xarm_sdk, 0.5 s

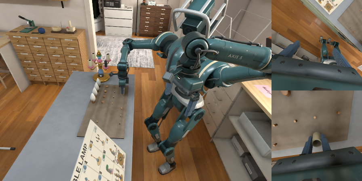R 381 -207 38, 0 0 -100, -37 -93 0, 27. L 370 348 402, 0 0 -100, 0 -100 0, 110. Base. Camera 688 653 763, -34 -71 -62, -92 40 5
right.set_servo_cartesian([380.7, -207.2, 38.5, -180.0, 0.0, -21.8])
right.set_gripper_position(205)
left.set_servo_cartesian([370.0, 348.3, 401.6, -180.0, 0.0, 0.1])
left.set_gripper_position(850)
base.move(0.0, 0.0, 0.0)

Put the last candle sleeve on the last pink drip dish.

right.set_servo_cartesian([380.7, -207.2, 53.9, -180.0, 0.0, -21.8])
right.set_gripper_position(0)
base.move(0.0, 0.1, 0.0)
